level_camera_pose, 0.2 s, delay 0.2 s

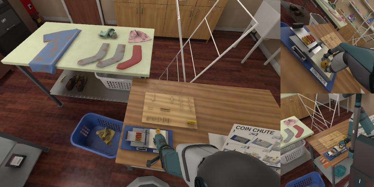R 99 755 168, 0 100 0, -5 0 100, 3, tips 2 32 125, 28 56 126, 7 45 71. Base. Head 85 55. Camera 826, 0 82 57, 100 0 0
R525689292500600500495500600003t500500500i500500500m500500500 B500500500 E500500

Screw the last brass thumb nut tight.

R525689292500600500495500600000t515510496i492492495
